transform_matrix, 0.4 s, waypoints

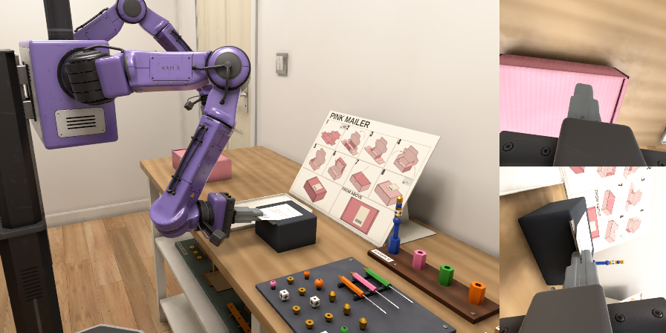R 365 -436 82, 98 -11 -18, 17 -2 98, 0. L 559 123 142, 12 -18 -98, -12 -98 17, 0. Base. Camera -116 -1159 474, 51 80 -30, 84 -54 0
right matrix: 0.117 0.174 0.978 0.365 0.993 -0.024 -0.115 -0.436 0.004 0.984 -0.176 0.082; gripper: 0.000
left matrix: 0.986 -0.118 0.121 0.559 -0.095 -0.979 -0.180 0.123 0.140 0.166 -0.976 0.142; gripper: 0.000
base: 0.000 0.000 0.000

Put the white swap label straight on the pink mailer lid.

right matrix: 0.117 0.174 0.978 0.366 0.993 -0.025 -0.114 -0.432 0.005 0.984 -0.176 0.107
left matrix: 0.986 -0.118 0.121 0.559 -0.095 -0.979 -0.181 0.123 0.140 0.166 -0.976 0.143
